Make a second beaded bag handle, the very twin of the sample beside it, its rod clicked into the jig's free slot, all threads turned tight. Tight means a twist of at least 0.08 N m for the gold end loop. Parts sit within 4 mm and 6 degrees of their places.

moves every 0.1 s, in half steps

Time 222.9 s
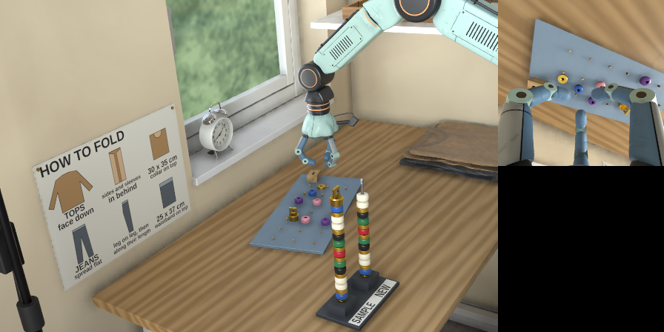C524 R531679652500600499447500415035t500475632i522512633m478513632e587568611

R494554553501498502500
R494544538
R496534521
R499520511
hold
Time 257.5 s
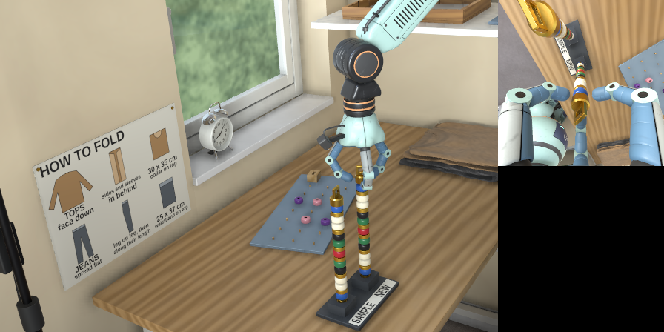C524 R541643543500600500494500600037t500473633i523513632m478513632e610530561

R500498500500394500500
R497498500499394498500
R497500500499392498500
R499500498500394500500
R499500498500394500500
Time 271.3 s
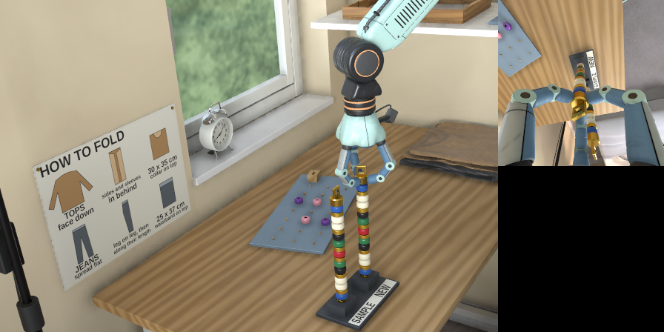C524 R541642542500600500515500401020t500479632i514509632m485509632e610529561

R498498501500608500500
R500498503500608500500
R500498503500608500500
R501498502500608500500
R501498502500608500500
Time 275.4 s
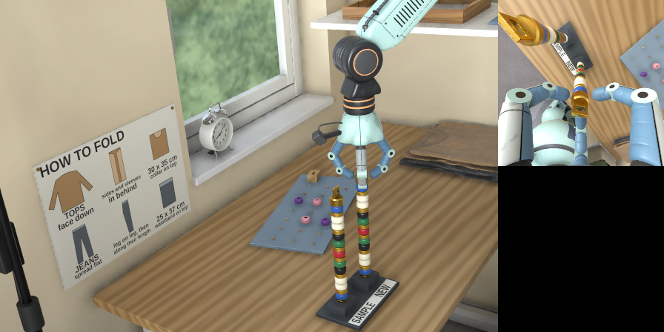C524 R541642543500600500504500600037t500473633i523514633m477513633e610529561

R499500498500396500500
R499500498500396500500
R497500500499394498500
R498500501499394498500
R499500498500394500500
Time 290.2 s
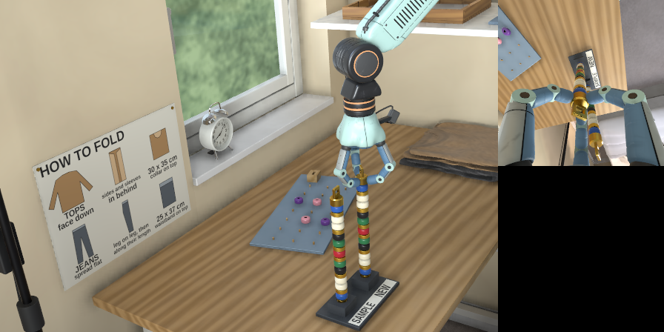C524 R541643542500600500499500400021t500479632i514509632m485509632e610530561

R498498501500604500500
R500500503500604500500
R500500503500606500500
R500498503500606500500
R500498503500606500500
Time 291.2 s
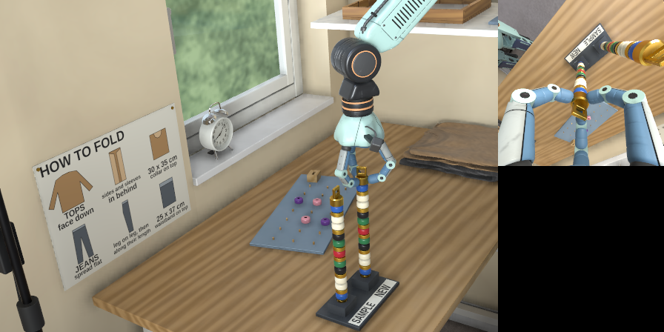C524 R540643543500600500409500541021t500479632i515509632m485509632e609530561

R502498503500604500500
R503498500501604502500
R503498500501604502500
R503498500500604500500
R503498500500596500500
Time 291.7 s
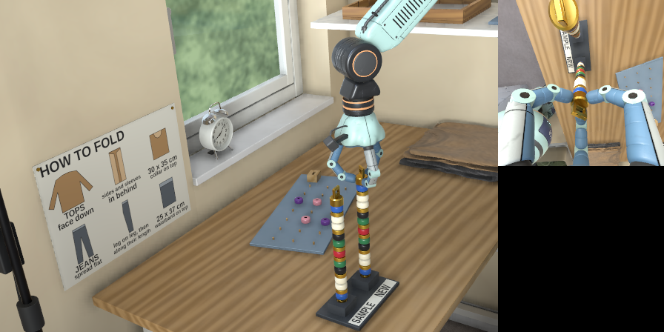C524 R541643543500600500483500598021t500479632i515509632m485509632e610530561

R503500500500580500500
R503498500500552500500
R502498499500524500500
hold
Ri492497495m506496496
hold
Rt500507496i488495492m509493493
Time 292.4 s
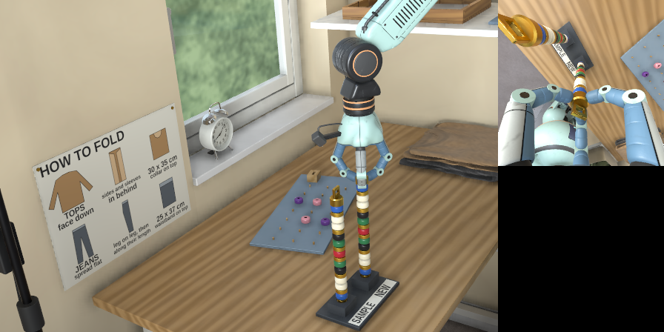C524 R541643543500600499515501599021t500479632i515508632m486509632e610529561

R500496500t500509494i485493489m513491490
hold
R502494499t500509495
hold
hold
R502496499500516500500
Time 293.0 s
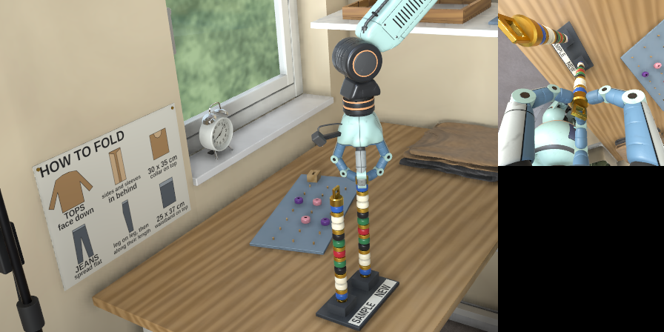C524 R541643543500600500515500599020t500479631i514509632m486509632e610529561

R502496499500530500500
R502498499501536502500
R502498499501538502500
R502498499500538500500
R502500499500536500500
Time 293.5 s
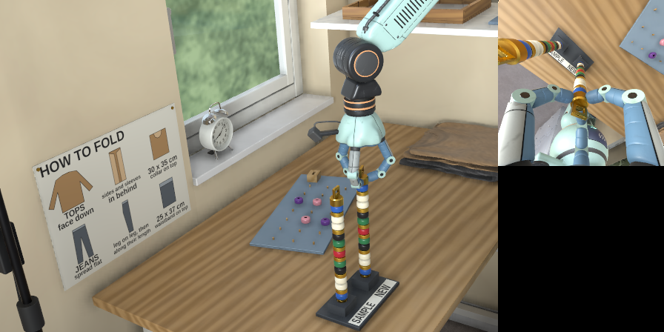C524 R541643543500600500545500589020t500479631i515508632m486510632e610529561

R502500499502536499500
R502500499502538499500
R502500499500538500500i483495489
R502498499500536500500
R502498499500532500500
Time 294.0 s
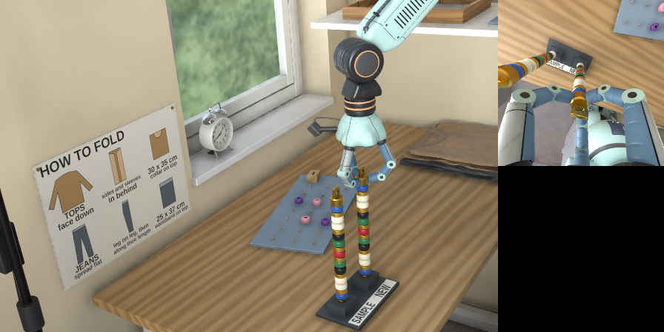C524 R541643543500600500570500572020t500479631i515507632m487510632e610529561

R502500499500526500500
R502498499500516500500i482498489m510488491
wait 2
Rt500507496i488496493m509492494
Rt500502499i495499498m503496498
Rt500499500i501500500m499500500
Rt500497500i503502500m497502500
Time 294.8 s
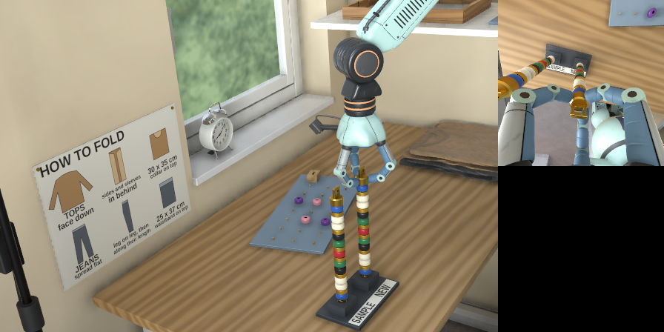C524 R541643543500600500580500560021t500479632i516505632m488511632e610529561

Rt500495500i504503500m495502500
R500500500t500489501i510509500m487505500
Rt500493500i510510499m489503500
Rt500497500i506507500
R500498500m497500500
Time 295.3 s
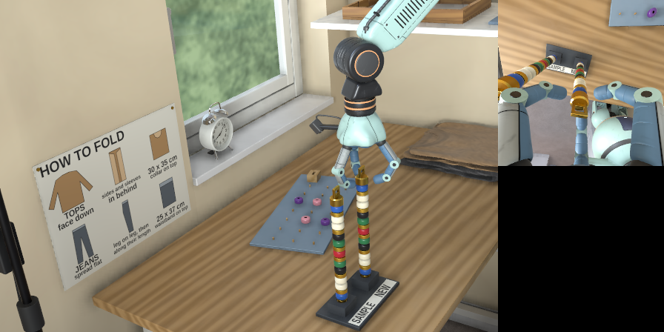C524 R541643543500600500580500560044t500469632i527515632m475515632e610529561

R500488500i499500501
R500474500
R500458500
R502444499
R505430493
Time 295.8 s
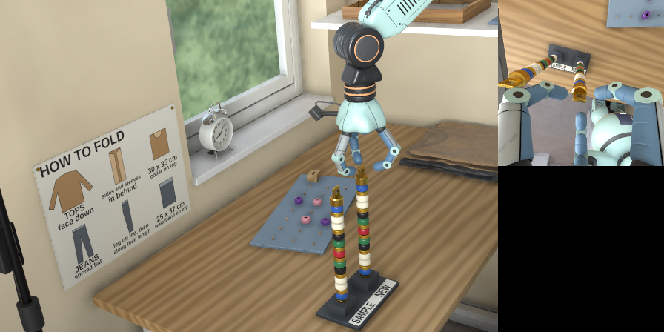C524 R541634543500600500580500560044t500470632i526515633m474515632e614527562

R513424484
R528432468
R541446452
R542468449
R538484455
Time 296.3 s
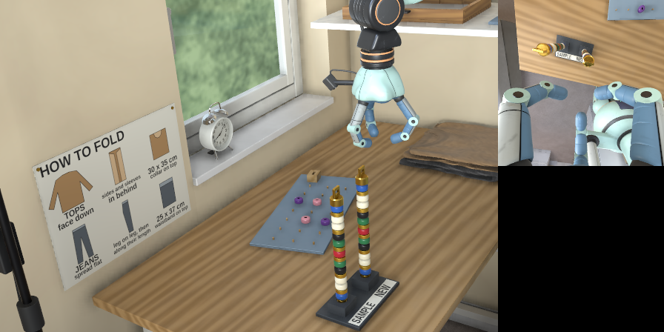C524 R549618533499600500580500560044t500470632i526515633m474515632e625523562

R528490465
R520494477
R511498489
hold
hold
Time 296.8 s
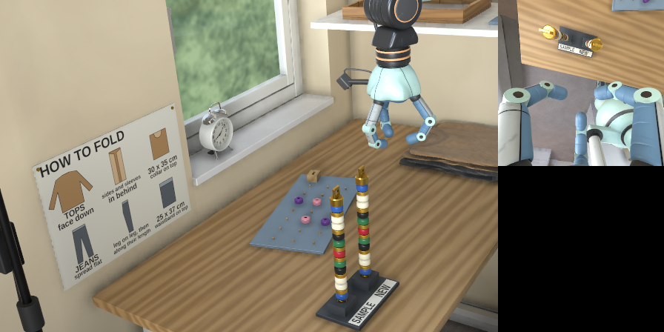C524 R554617528500600500580500560044t500470632i526515633m474515632e628522562

R500500500
hold
hold
hold
hold
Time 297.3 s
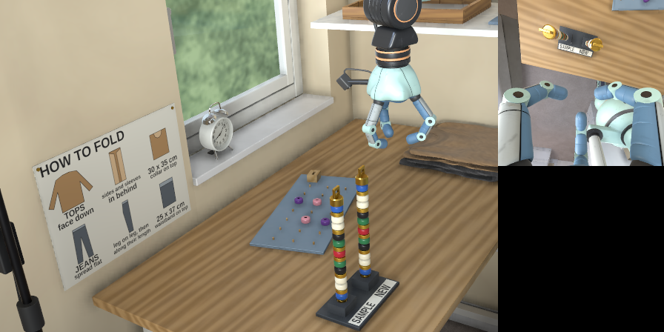C524 R554617527500600500580500560044t500470632i526515633m474515632e628522562

hold
hold
hold
hold
hold
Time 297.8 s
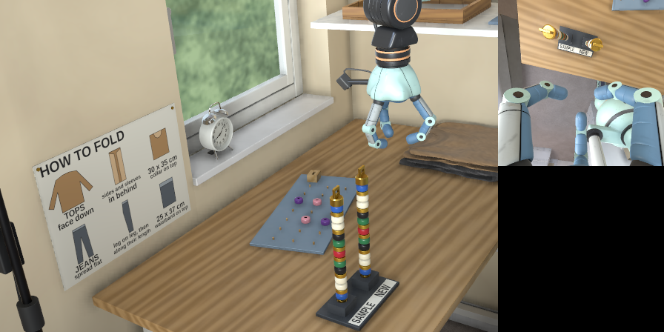C524 R554617527500600500580500560044t500470632i526515633m474515632e628522562

done
